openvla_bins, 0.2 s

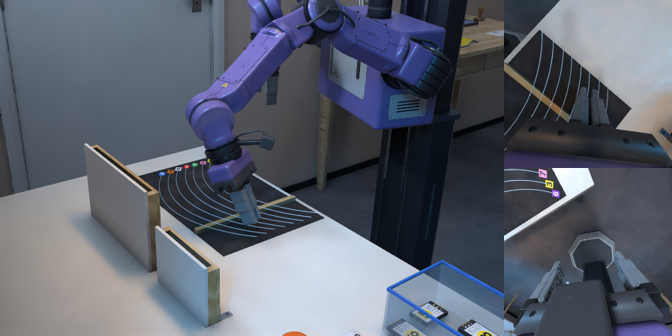R 28 -188 1548, -2 91 42, -34 -40 85, 94. L -3 93 1182, 36 90 24, -39 38 -84, 8. Camera 613, 2 -91 -42

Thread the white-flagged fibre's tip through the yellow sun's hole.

128 128 128 128 128 128 255 129 133 129 128 128 128 24
